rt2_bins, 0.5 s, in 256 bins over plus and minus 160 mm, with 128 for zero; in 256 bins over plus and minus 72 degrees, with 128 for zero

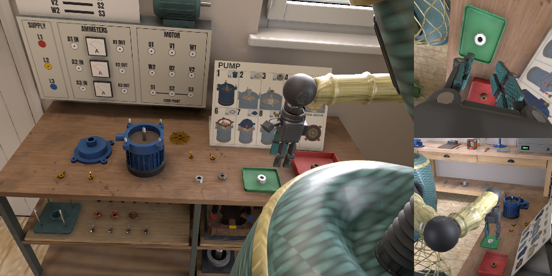R 521 -265 94, 0 -1 -100, 93 -38 0, 46. Base. Camera -17 257 693, 71 -35 -62, -38 -92 7

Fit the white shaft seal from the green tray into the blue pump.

0 131 166 102 128 128 128 150 128 128 128
